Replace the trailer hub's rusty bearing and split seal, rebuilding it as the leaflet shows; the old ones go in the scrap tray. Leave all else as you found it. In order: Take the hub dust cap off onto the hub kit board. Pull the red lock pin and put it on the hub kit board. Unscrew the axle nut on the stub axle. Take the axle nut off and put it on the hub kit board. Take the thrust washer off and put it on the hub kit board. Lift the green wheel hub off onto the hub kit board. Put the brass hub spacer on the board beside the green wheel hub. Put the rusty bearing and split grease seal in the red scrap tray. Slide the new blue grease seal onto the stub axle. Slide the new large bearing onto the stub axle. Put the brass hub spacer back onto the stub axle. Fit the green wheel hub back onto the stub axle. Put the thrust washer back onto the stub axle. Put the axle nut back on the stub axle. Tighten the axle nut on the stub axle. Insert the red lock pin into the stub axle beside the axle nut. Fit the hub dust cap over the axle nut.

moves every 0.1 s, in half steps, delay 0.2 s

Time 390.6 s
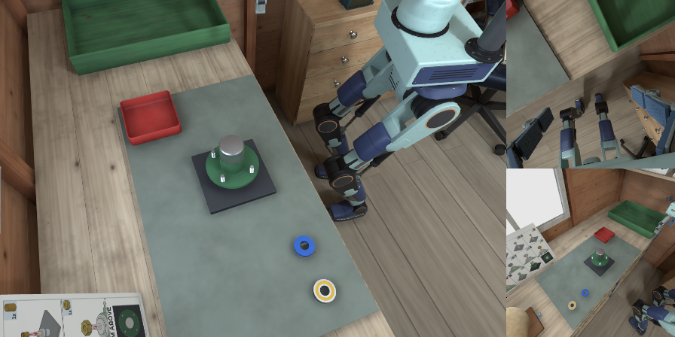C559 R508631470500600500488500599138e580513455

hold
B501502501
B503506505
B505512510
B508519516
B510524520
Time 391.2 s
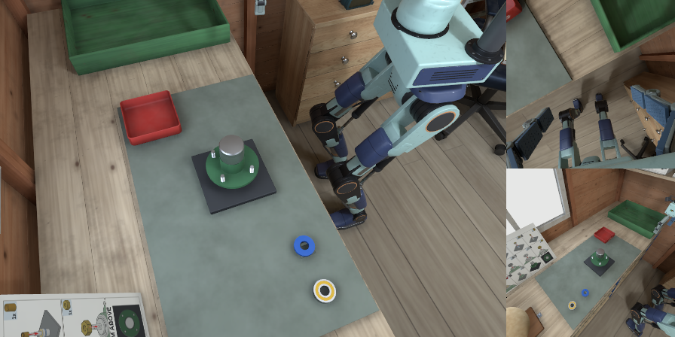C559 R507631465500600500487500599138e579513452

B512529523
B513531525
B514534528
B514535528
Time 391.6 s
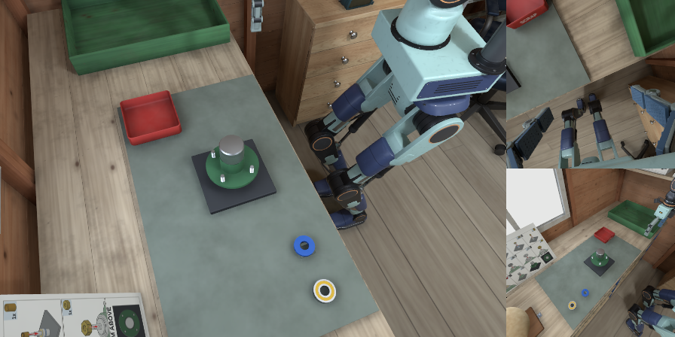C559 R502631445500600500480500598138e576513436

B514536529
B514534528
B513531526
B511527522
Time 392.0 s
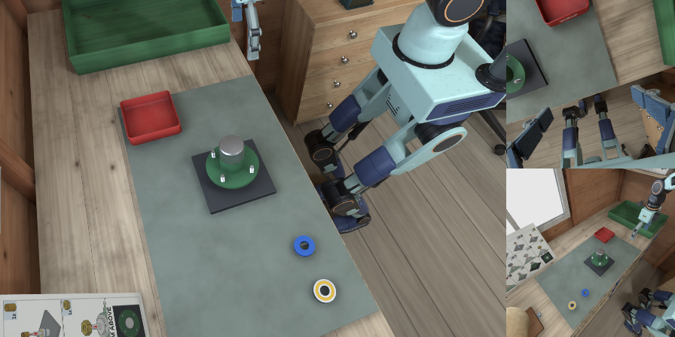C559 R499631418500600500472500596138e573513416

B509522518
B507518514
B505512510
B503506505
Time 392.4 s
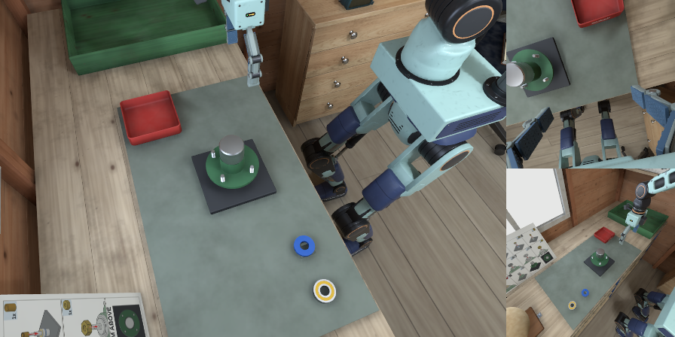C559 R498631400500600500466500594138e572513402

hold
hold
hold
hold
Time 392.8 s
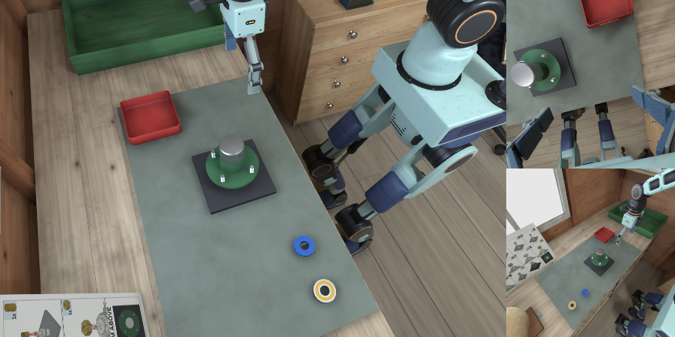C559 R498631398500600500466500594138e572513400

R497498477
R496496452
R494494426
R493492412
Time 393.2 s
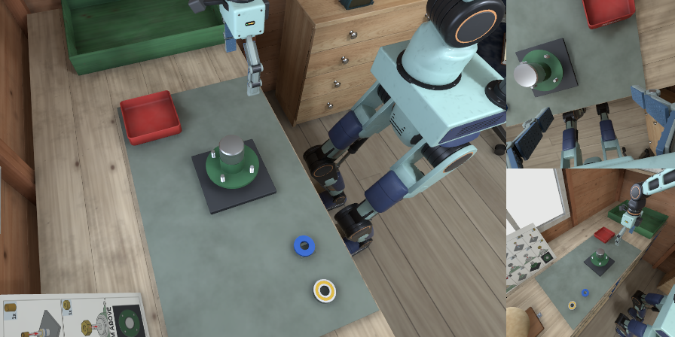C559 R498631393500600500466500594138e572513399

R493490405
R492490408
R494492419
R494496429
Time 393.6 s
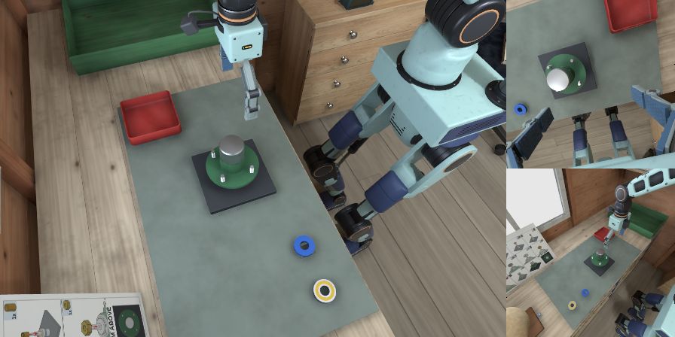C559 R496628373500600501466499594138e570515393

R495506444
R497516457
R498524474
R497526490
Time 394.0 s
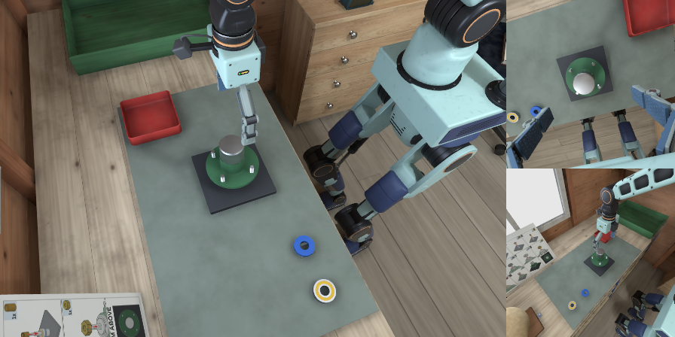C559 R495630360500600501466499594138e567517388

R499518498
R500506500
hold
hold
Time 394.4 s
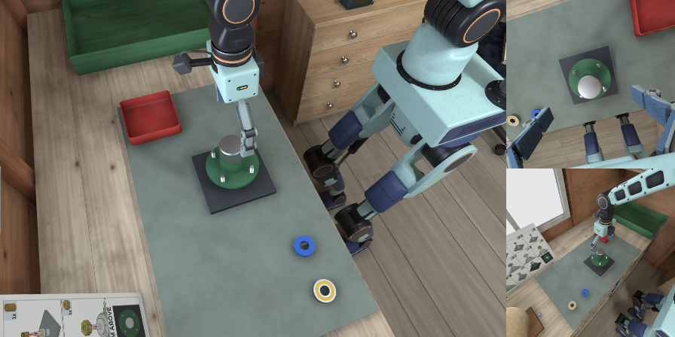C559 R495633359500600500466500594138e565519387

R493514498498500501460
R488528494498500501460
R491534494500500500460
R496532498500500500460
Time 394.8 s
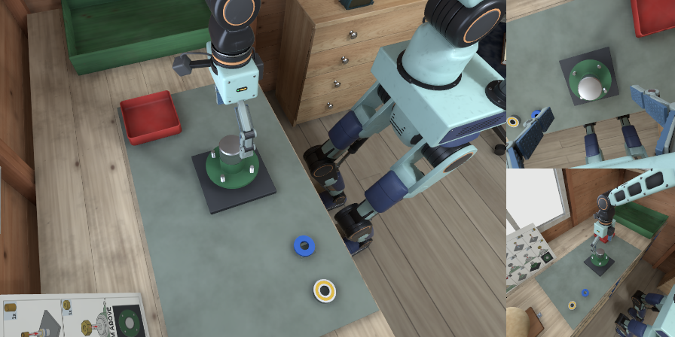C559 R494636358500600500466500594128e563520386

R500530500500500500460
R500530500500500500473
R500530500
R500532500
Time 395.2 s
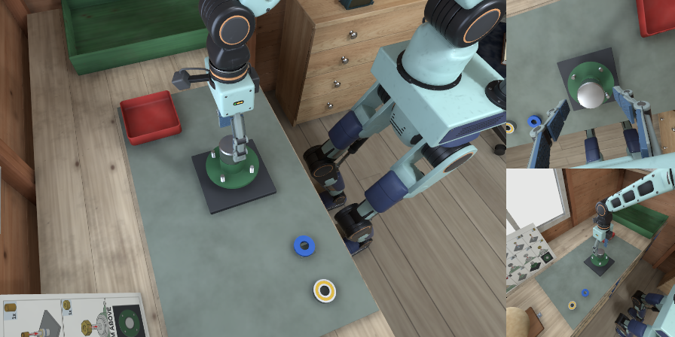C559 R493642358500600500466500594079e560522385

R500530500
R500526500
R500516500
hold
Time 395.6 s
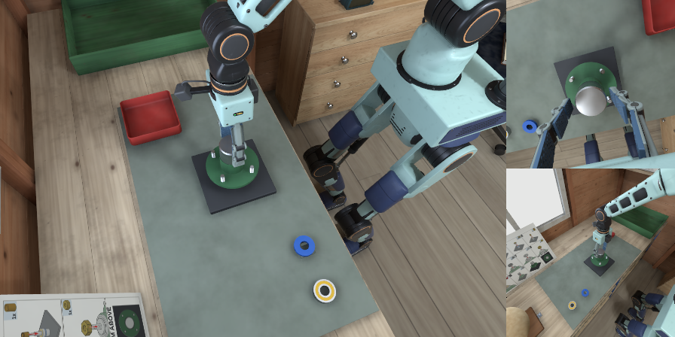C559 R493650358500600500465500594074e557525384

hold
R500498500500500500470
hold
hold
hold
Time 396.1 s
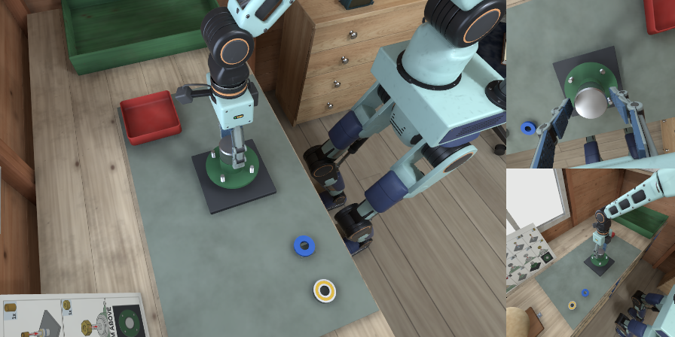C559 R493650358500600500465500594070e557525384

hold
hold
hold
hold
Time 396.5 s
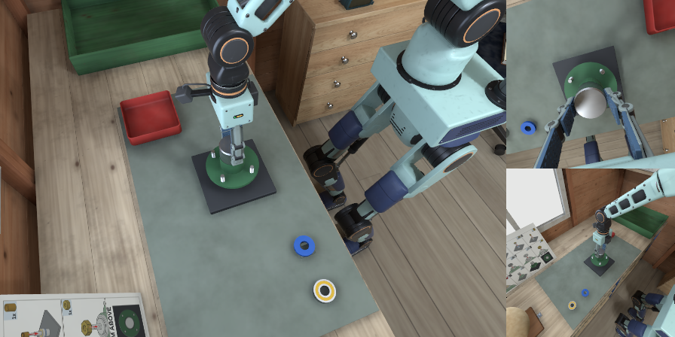C559 R493650358500600500465500594055e557525384

R500494500
R500486500
R500474500
R499460498
R500454500
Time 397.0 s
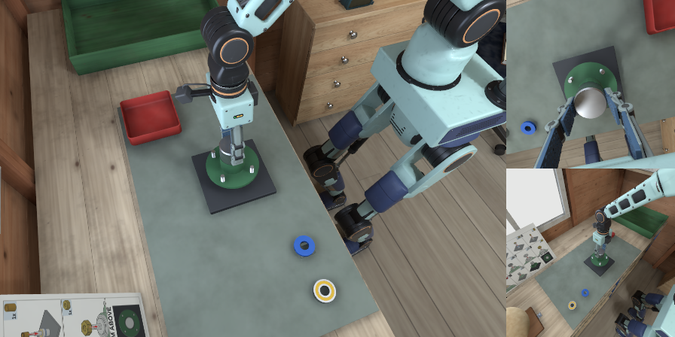C559 R493649358501600500465500594055e558524384

R499446498500500500500
R490448493
R476462485
R460488478
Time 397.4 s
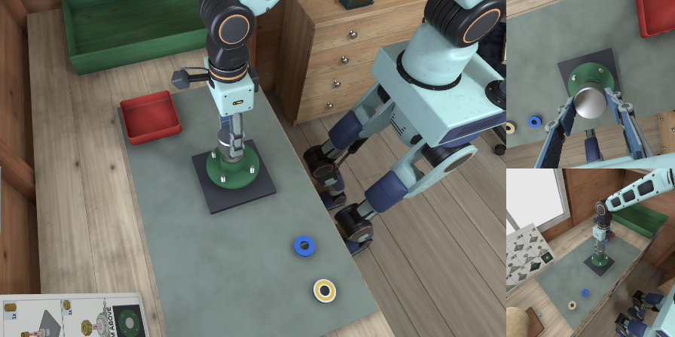C559 R493638358500600500465500594055e562521386

R447508470
R432520461
R423526456
R423532456
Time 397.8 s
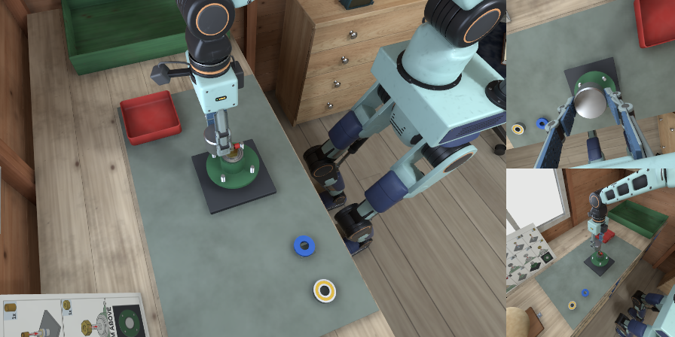C559 R483636352501600500466500594055e553528381

R428540459
R442556467
R458572474
R476582485
